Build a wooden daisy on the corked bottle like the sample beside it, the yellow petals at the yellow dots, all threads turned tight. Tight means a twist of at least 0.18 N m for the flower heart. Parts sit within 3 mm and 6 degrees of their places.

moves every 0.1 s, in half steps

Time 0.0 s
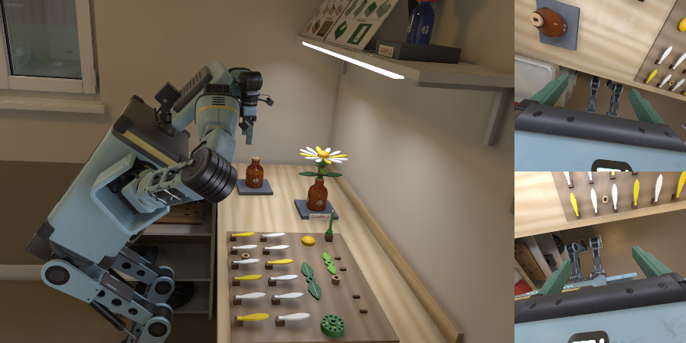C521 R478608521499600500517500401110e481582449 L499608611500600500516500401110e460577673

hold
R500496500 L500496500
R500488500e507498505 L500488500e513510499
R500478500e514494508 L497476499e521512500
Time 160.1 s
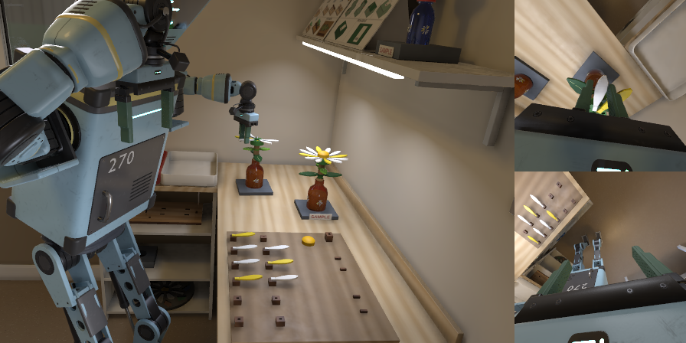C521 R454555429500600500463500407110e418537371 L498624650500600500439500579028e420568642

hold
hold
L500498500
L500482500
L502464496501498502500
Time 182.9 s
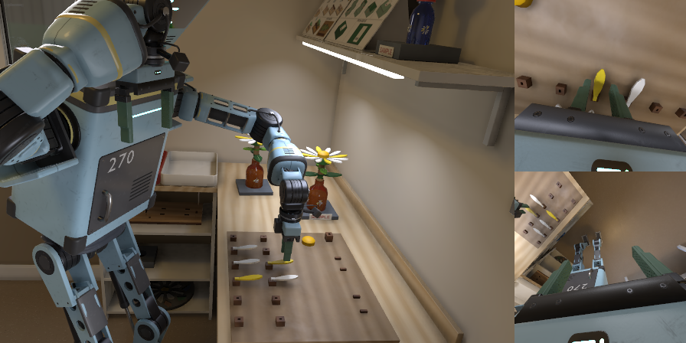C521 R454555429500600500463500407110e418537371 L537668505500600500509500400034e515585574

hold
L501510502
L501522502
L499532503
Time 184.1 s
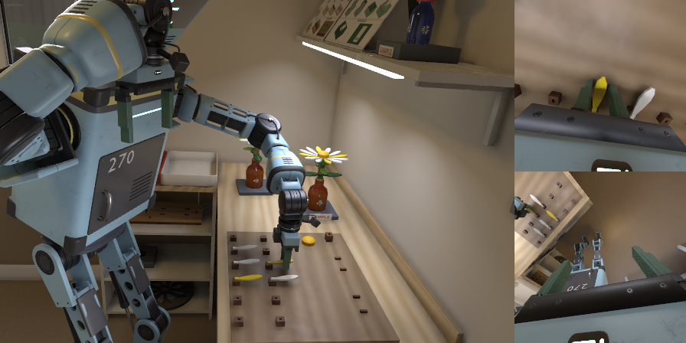C521 R454555429500600500463500407110e418537371 L537676505500600500509500400022e514589572

hold
hold
hold
hold
L500484500e504484502
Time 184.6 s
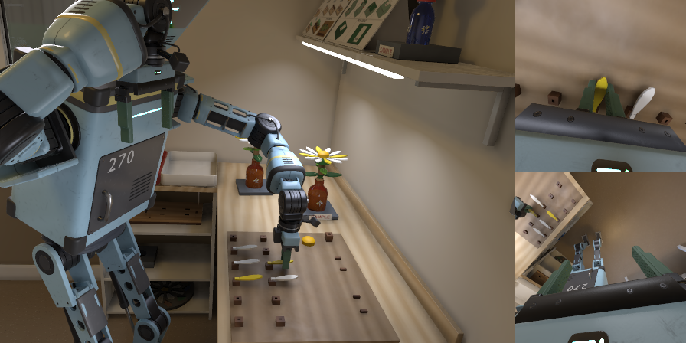C521 R454555429500600500463500407110e418537371 L537676505500600500509500400019e514589572

L501464502
L500438504
L499424514
L499414545
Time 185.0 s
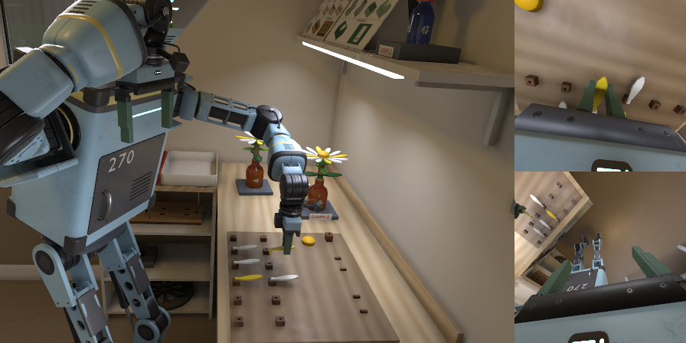C521 R454555429500600500463500407110e418537371 L537664507500600500509500400019e515583577

L494416577501498502500
L493426599e473452597
L492432609e462454601
L492436613
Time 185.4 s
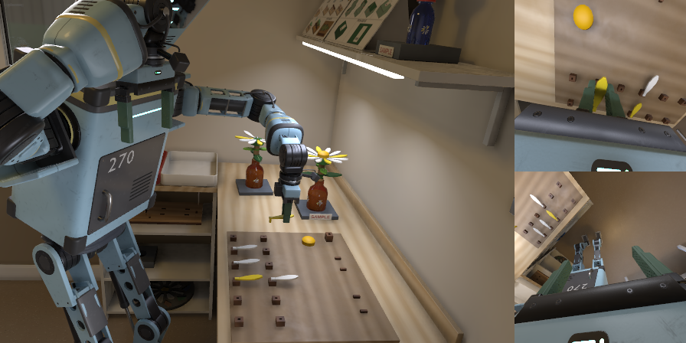C521 R454555429500600500463500407110e418537371 L536646529500600500510500401019e509573597

L493438611500498500500
L492442613
L493442615
L493446615
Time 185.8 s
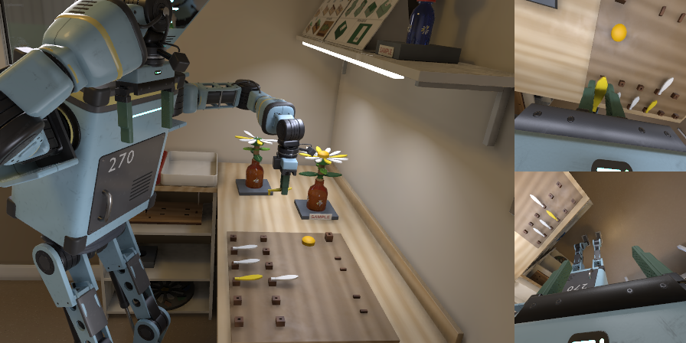C521 R454555429500600500463500407110e418537371 L535633554501600499511499401019e496568617

L493448615501498502500
L492452616
L493452618
L492456621500498500500
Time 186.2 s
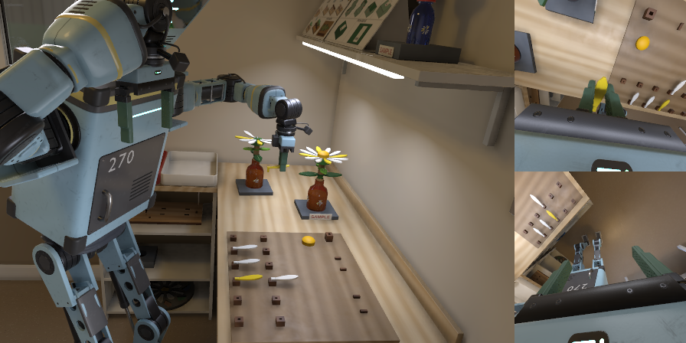C521 R454555429500600500463500407110e418537371 L533623579500600500512500401019e479565631

L492460621
L493464622
L493466622e437508527
L493470622502498499500e446512518
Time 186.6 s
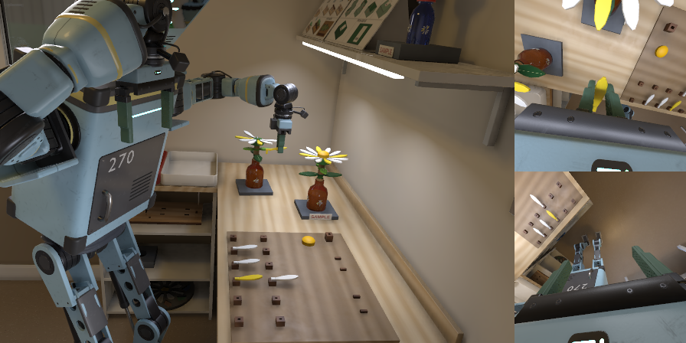C521 R454555429500600500463500407110e418537371 L532615606501600499513499401019e463565638

L492474625
L493480627501498502500
L493484627
L493490627
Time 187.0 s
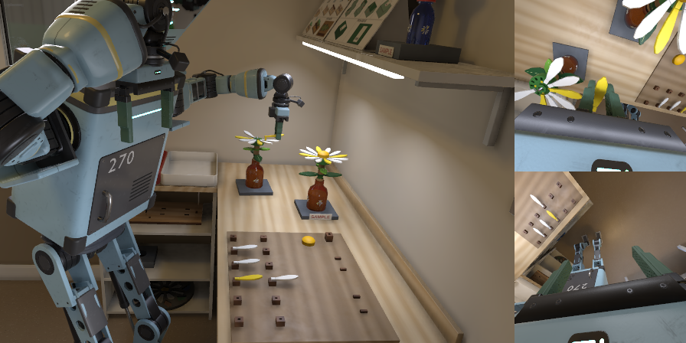C521 R454555429500600500463500407110e418537371 L531611633500600499514499401019e455566641

L493494627502498499500e488504503
L495500621e500506500
L495506610
L496524581
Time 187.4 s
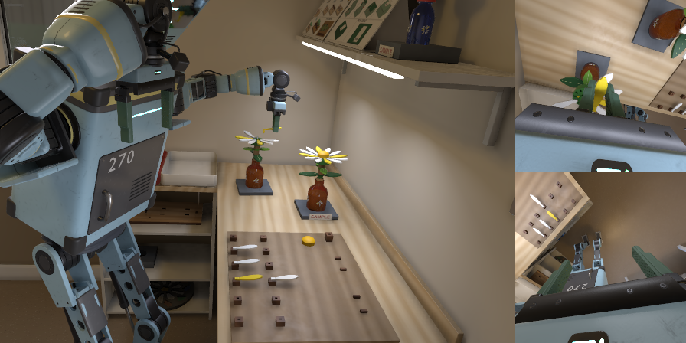C521 R454555429500600500463500407110e418537371 L529611658501600499515499401019e454567641

L500536547
L500530521
L501518506
hold
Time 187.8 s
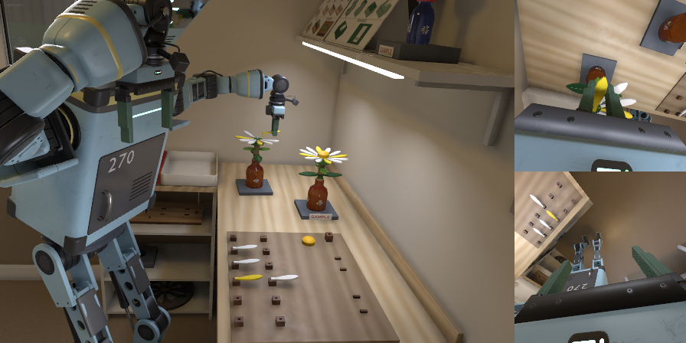C521 R454555429500600500463500407110e418537371 L529617663501600500515500401019e455567641

hold
hold
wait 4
L500510500500498500500
L499520498501496497500
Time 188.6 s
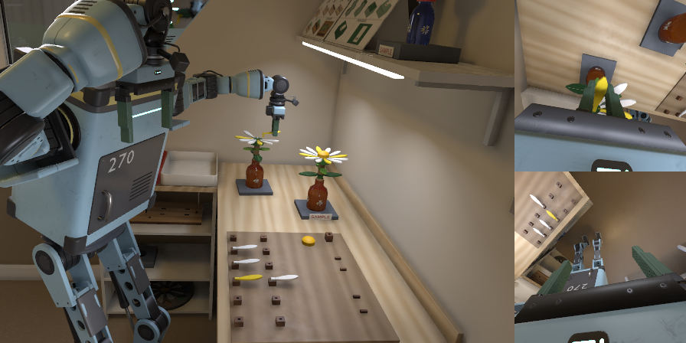C521 R454555429500600500463500407110e418537371 L530618662501600500515500401019e455567641

L498524501
L499524503
L500522500
L500520500
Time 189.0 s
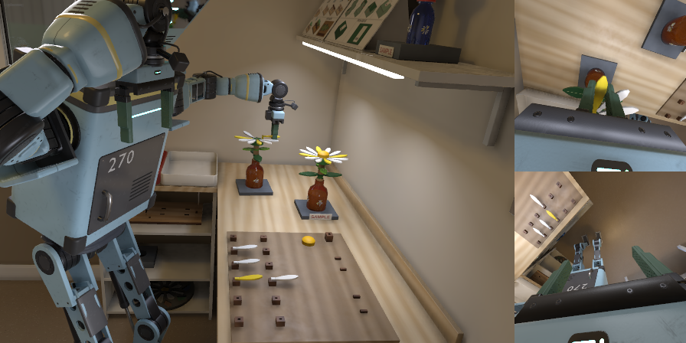C521 R454555429500600500463500407110e418537371 L530622662502600501517500401019e454567641

L498514501
hold
L498502501
hold
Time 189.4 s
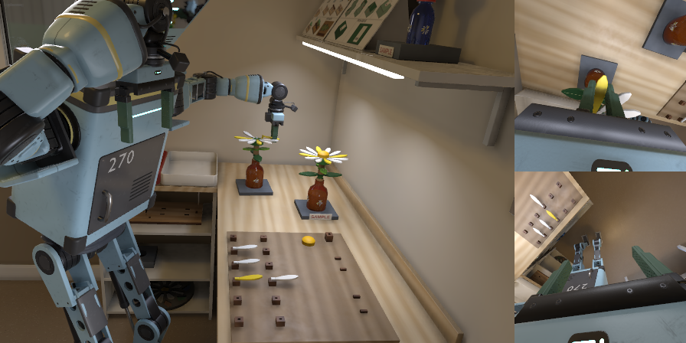C521 R454555429500600500463500407110e418537371 L530624662502600501517500401019e454567641

hold
hold
L502486499500500493500
L502472499503498482500
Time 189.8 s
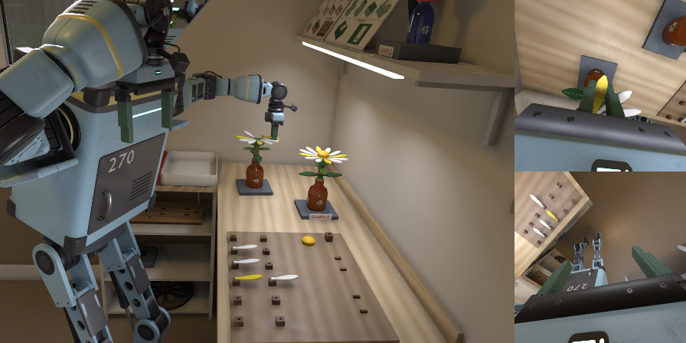C521 R454555429500600500463500407110e418537371 L530623662504600501516500401019e453567641

L503468501505498469500
L503472501507498461500e431520508
L502482499506498471500
L502492499503498485500
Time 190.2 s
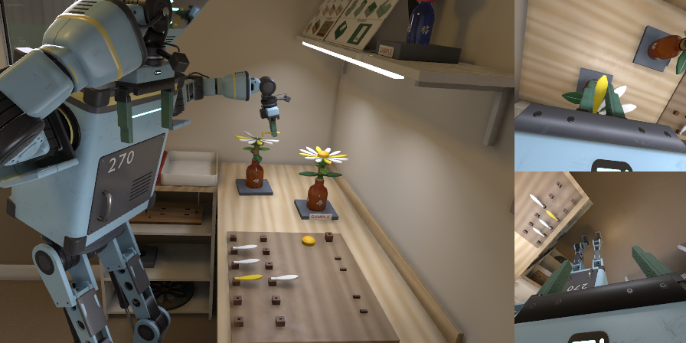C521 R454555429500600500463500407110e418538371 L530617663526596505518500402019e440570643

hold
hold
hold
hold
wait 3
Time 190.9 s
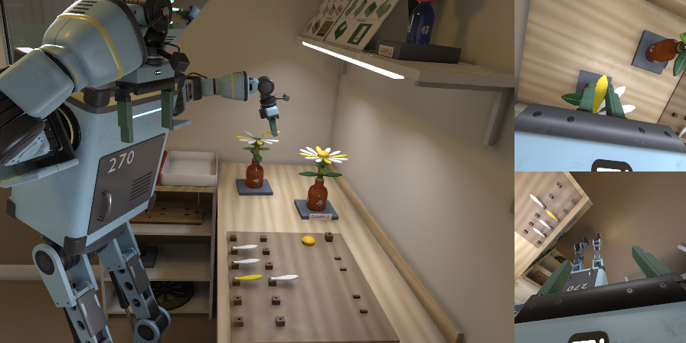C521 R454555429500600500463500407110e418537371 L530617663528596505519500402019e439570643

L497506499501500497500
L496512500502500496500
L498516504502500496500
L502516503
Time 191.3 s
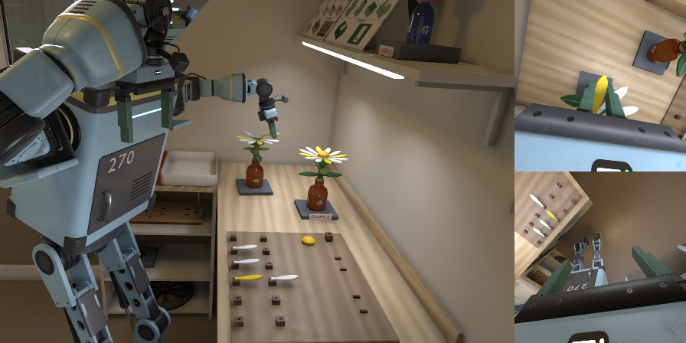C521 R454555429500600500463500407110e418537371 L530619663530595507519501402019e437571643

L504518502
L502520499
L498518501
L498514501
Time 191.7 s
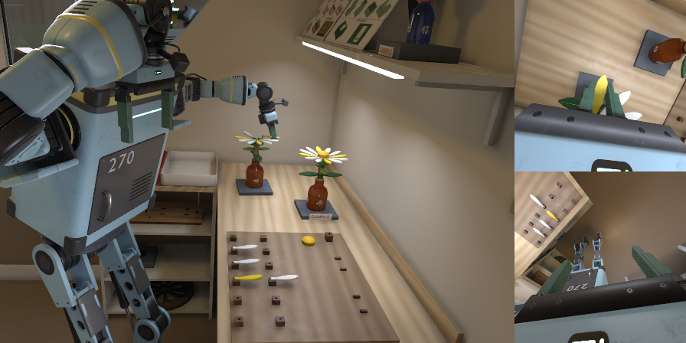C521 R454555429500600500463500407110e418537371 L530622663530595507519501402019e438571643

hold
hold
hold
L500488500501500495500
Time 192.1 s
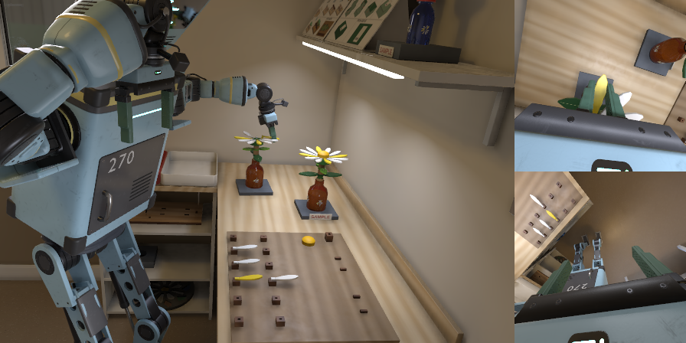C521 R454555429500600500463500407110e418537371 L530623663530595507519501402019e438571643

L500476500503500489500
L502470499504498479500
L503472498502498471500e454520497
L503482501502500476500e463520496
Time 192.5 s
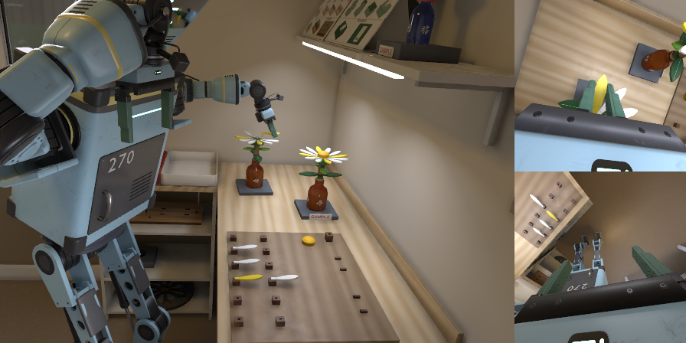C521 R454555429500600500463500407110e418537371 L530617663546589509520500402019e431573643

L503492501e482512497
L502498499501500497500
L502498499
hold
